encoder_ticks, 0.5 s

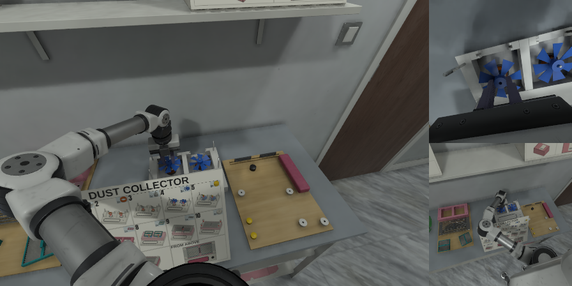R joints -49 98 106 90 82 74 141, 790 58 75, -1 0 -100, 0 -100 0, 25. Torso joints 677. Base. Camera 250 -17 672, 70 -15 -70, -21 -98 0
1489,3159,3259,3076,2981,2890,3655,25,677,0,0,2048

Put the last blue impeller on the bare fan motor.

1493,3144,3272,3071,2995,2877,3653,15,677,0,0,2048
